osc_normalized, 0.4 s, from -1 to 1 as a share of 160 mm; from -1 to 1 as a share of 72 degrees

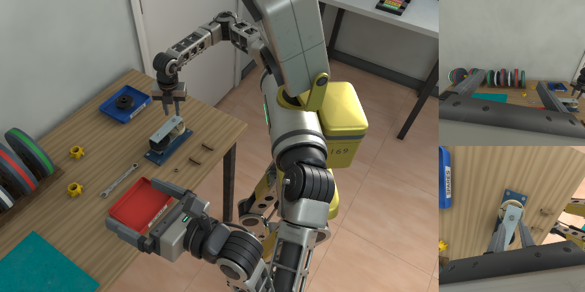R 389 -275 143, 0 0 -100, -100 9 0, 28. L 393 307 499, 84 -53 -7, -53 -81 -24, 110. Base. Camera 257 646 1069, -2 -63 -77, -100 4 0

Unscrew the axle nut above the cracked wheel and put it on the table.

[-0.001, -0.005, -0.007, 0.001, 0.000, -0.016, 0.49, 0.000, 0.000, 0.000, 0.000, 0.000, 0.000, -1.00, 0.000, 0.000, 0.000]
